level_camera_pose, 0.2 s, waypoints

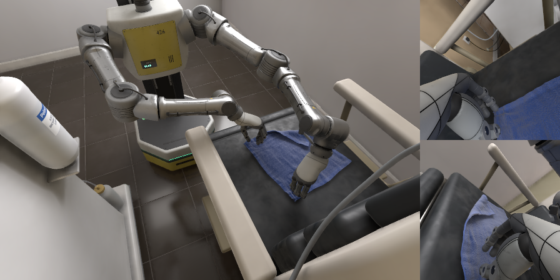R 153 707 545, 12 97 -21, 99 -14 -7, 21, tips 15 31 134, 26 68 136, 7 69 136, -11 68 132. L 290 706 321, 13 98 -12, 69 0 72, 22, tips 15 -31 134, 27 -69 138, 6 -68 136, -11 -70 132. Camera 1299, -4 79 61, 100 5 0
R538677386512597479599486493021t500500500i500500500m500500500r500500500 L572676330513598488569500572022t500500500i500500500m500500500r500500500

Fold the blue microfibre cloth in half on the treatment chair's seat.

R537677386512597480599486492042t498490500i499511500m499510499r500510500 L571677329512599489567500574045t498512500i499487499m500489499r500492499
